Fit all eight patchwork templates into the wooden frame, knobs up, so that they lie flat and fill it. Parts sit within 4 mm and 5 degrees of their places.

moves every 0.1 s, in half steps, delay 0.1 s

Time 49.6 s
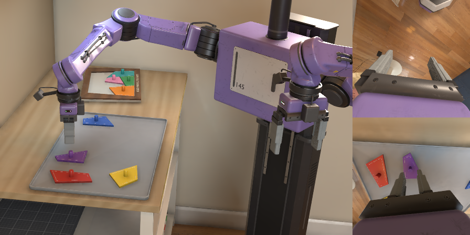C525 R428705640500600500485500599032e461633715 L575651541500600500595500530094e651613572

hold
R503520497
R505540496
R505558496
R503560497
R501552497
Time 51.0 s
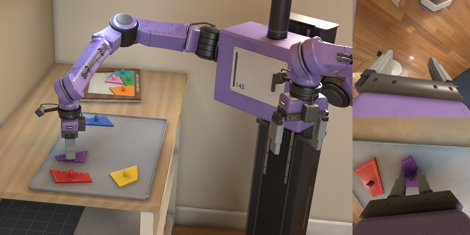C525 R428718639500600500485500599026e461638712 L575651541500600500595500530094e651613572

hold
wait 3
R501482502
R501462504500502500500
R502436518500512500500
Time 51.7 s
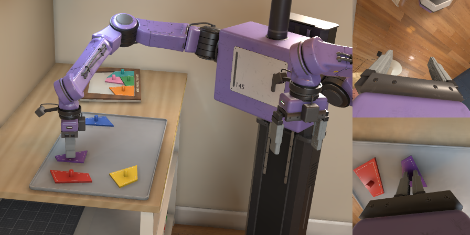C525 R428716639500600500485500599013e461637713 L575651540500600500595500530094e651613572

R505424538500524500500e505472549
R508428569500544500500e509476580
R511444598500562500500e513490604
R511466621501576497500
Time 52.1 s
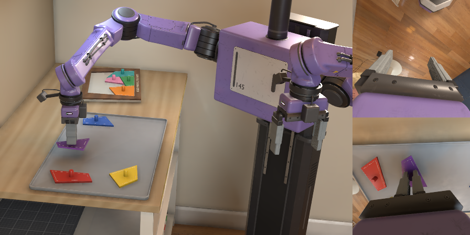C525 R429705646499600500500500600013e462633724 L575651540500600500595500530094e651613572

R514484635501586497500
R516494641501590497500
R516500643501592497500
R516502643502592499500
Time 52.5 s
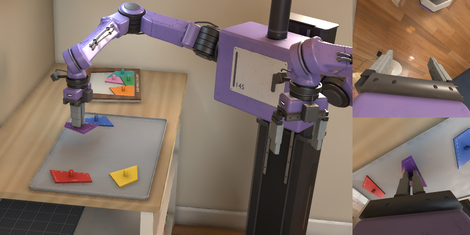C525 R431702667500600500546501589013e468637746 L575651541500600500595500530094e651613572

R516502643502592499500
R516502643502592499500
R516502643501592497500e586592593
R517502645501592497500e592580582
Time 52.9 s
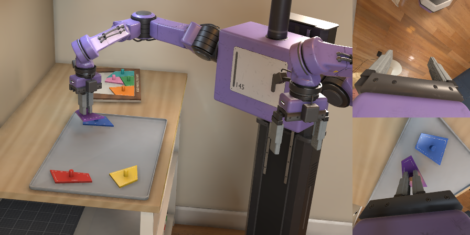C525 R434702690500600499584501555013e480652764 L575651541500600500595500530094e651613572

R515502645502592499500e595566571
R516500647502592499500e595556560
R514500648502592499500
R514500648502592499500
